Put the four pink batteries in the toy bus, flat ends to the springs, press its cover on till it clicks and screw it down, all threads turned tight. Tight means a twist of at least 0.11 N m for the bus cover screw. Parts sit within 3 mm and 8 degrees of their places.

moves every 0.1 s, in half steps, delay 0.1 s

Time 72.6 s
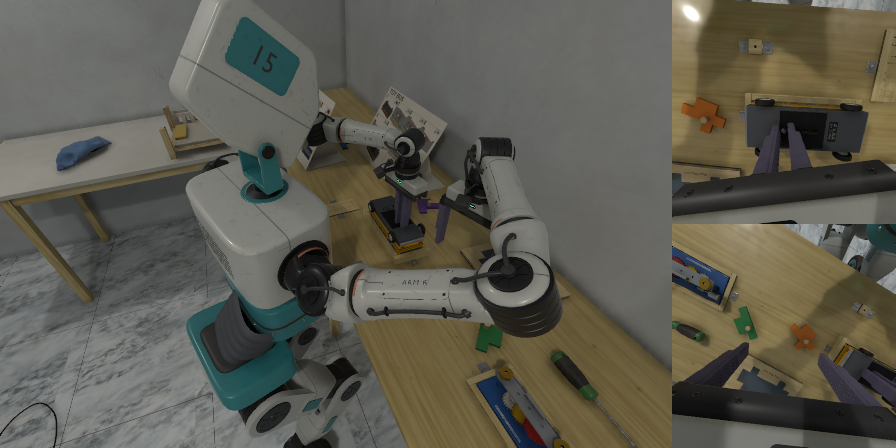C540 R568646389500600500439500579128e553586316 L542668446500600500440500580015e478606486

L500500500500386500500
L500500500498386500500
L500500500498386498500
L500498500500384500500
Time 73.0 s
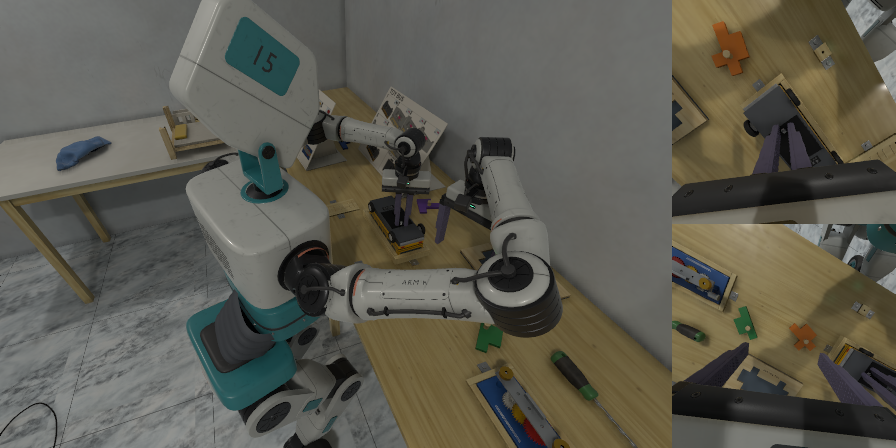C540 R568646389500600500439500579128e553586316 L542668446500600500400500506015e478604486

L500500500500384500500
L500500500500386500500
L500500500500386500500e496480496
L500500500500384500500
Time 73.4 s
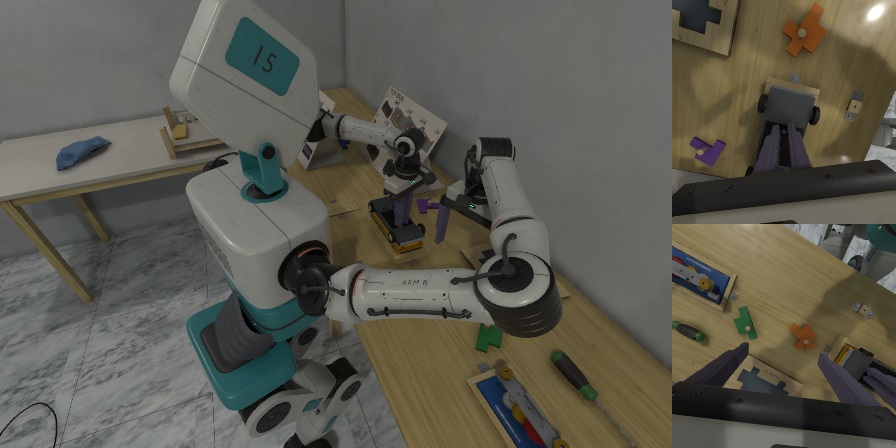C540 R568646389500600500439500579128e553586316 L542668446500600500432500427015e478602486

L500500500500384500500
L500498500500386500500
L500500500500386500500
L500500500500386500500
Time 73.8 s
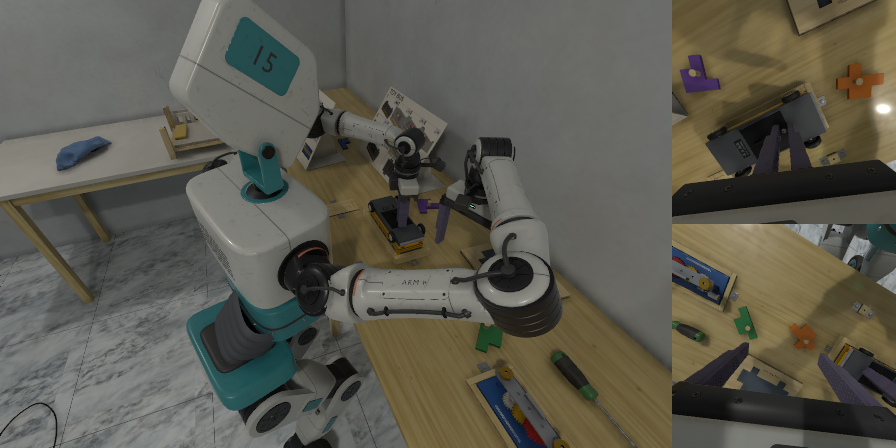C540 R568646389500600500439500579128e553586316 L542668446500600500512500401015e477598485

L500500500500386500500
L500500500500384500500
L500500500500384500500
L500500500500388500500
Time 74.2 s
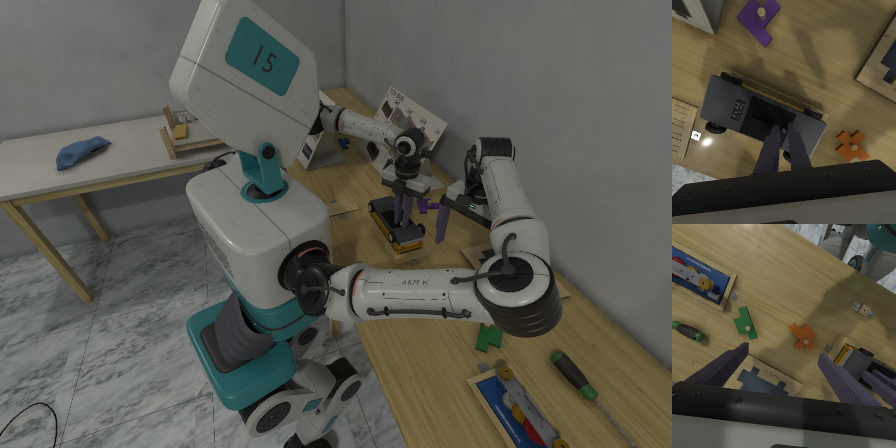C540 R568646389500600500439500579128e553586316 L542668446500600500584500446015e477595484

L500500500500404500500
L500498500500426500485
L500500500500458500500
L500500500500486500500
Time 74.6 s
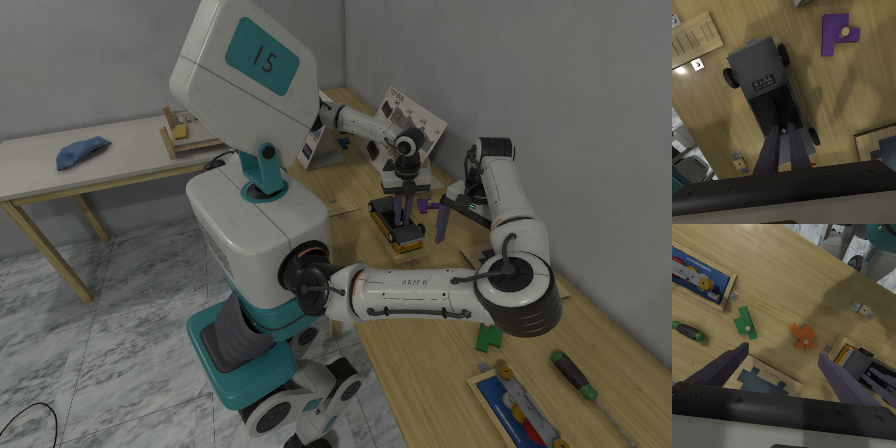C540 R568646389500600500439500579128e553586316 L542668446500600500599500515015e476592482

hold
hold
hold
hold
L500500500500518500500
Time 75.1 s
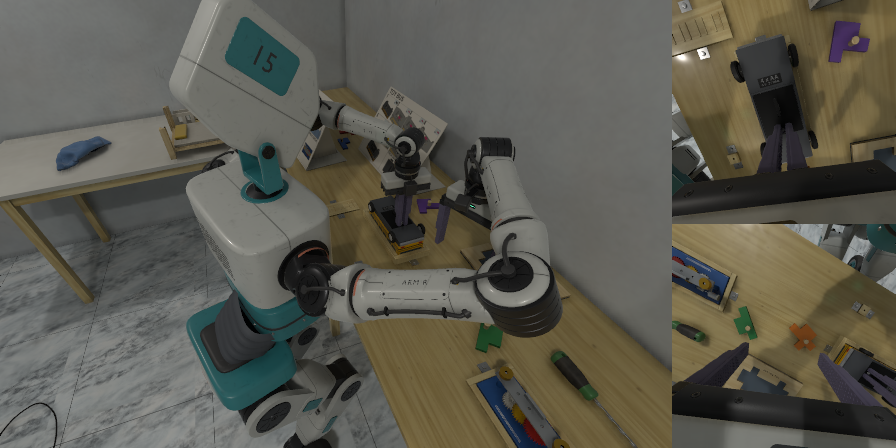C540 R568646389500600500439500579128e553586316 L542668446500600500598500521008e476591482

L500500500500542500500
L500500500500574500500
L500500500500600500500
L500500500500610500500e503514506
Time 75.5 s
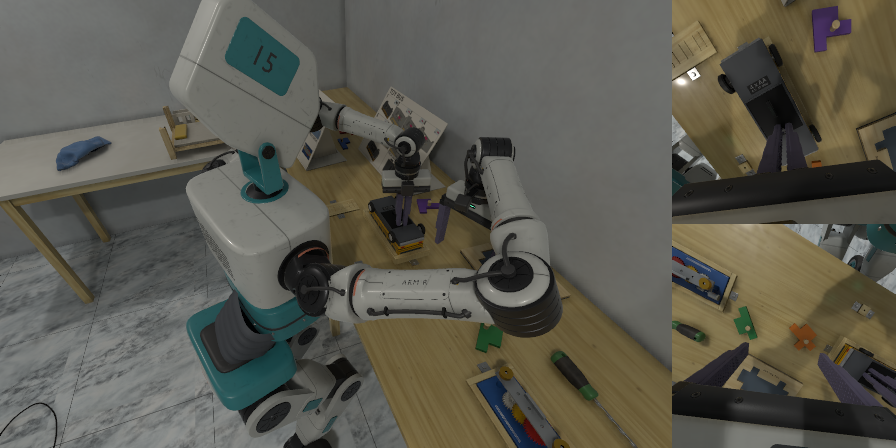C540 R568646389500600500439500579128e553586316 L542668446500600500599500489008e476593483

L500500500500614500500
L500500500500616500500
L500500500500614500500
L500500500500614500500
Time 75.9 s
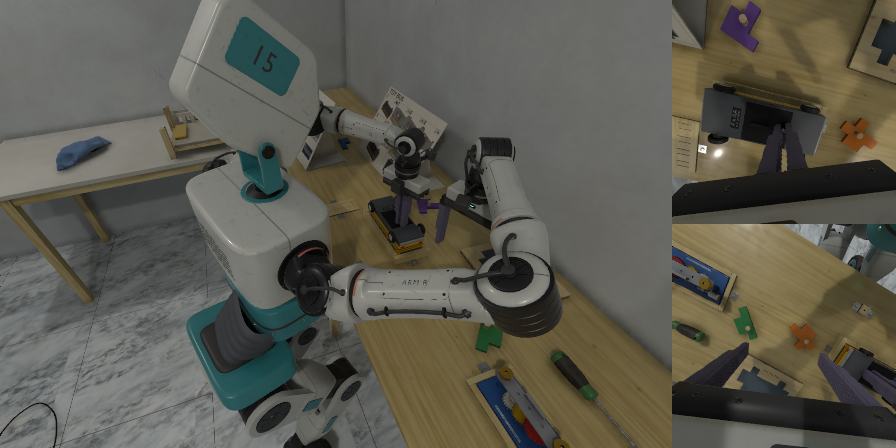C540 R568646389500600500439500579128e553586316 L542668446500600500557500418008e477597484

L500500500500616500500
L500500500500616500500
L500498500500614500500
L500498500500614500500
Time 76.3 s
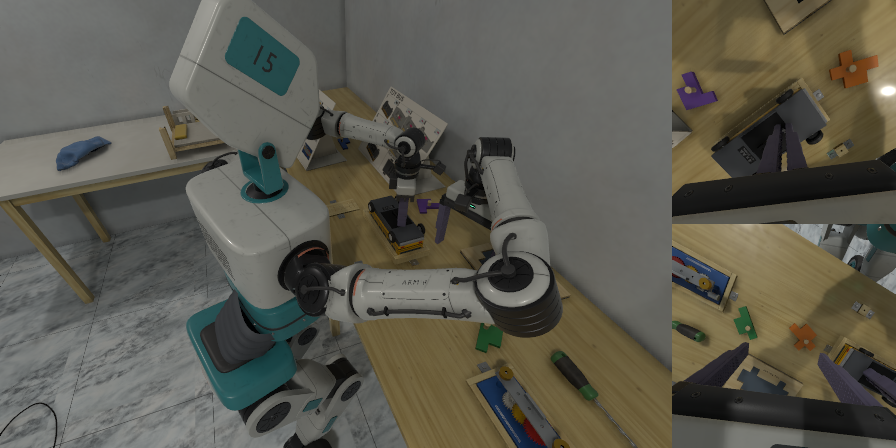C540 R568646389500600500439500579128e553586316 L542668446500600500473500404008e478600485

L500498500500614500500
L500498500500614500500
L500498500500616500500e498504502
L500498500500616500500
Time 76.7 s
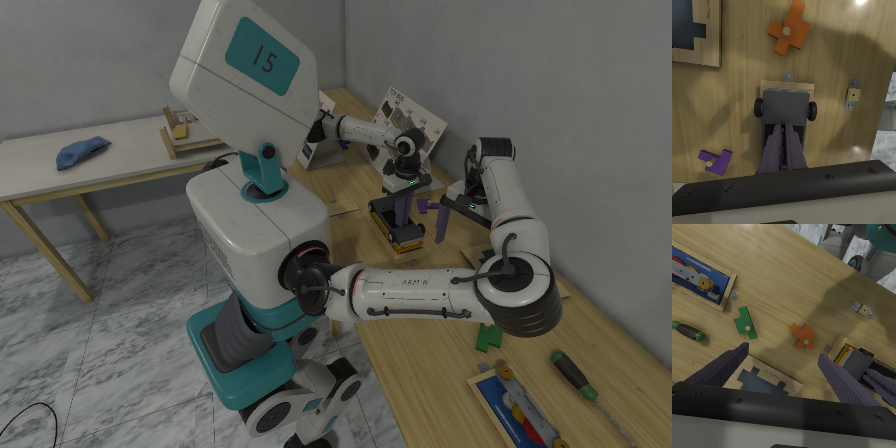C540 R568646389500600500439500579128e553586316 L542668446500600500409500458008e478604486

L500498500500614500500
L500498500500614500500
L500498500500616500500
L500498500500616500500
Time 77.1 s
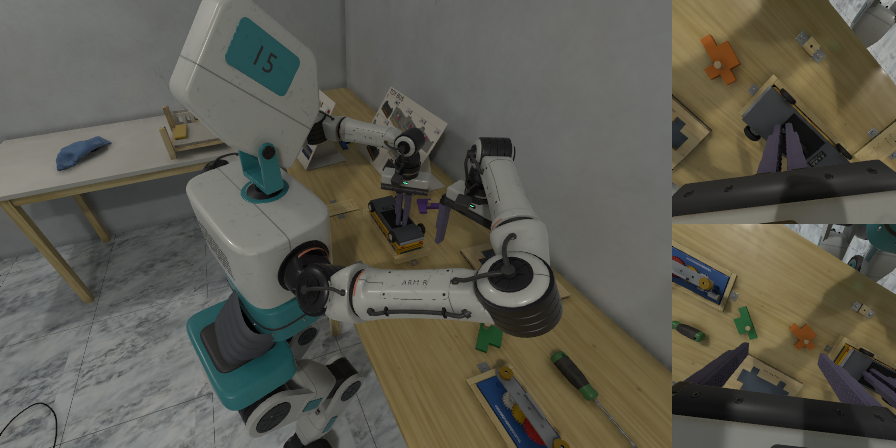C540 R568646389500600500439500579128e553587316 L542668446500600500409500542008e478605486

L500498500500614500500
L500498500500614500500
L500498500500612500500
L500498500500598500500
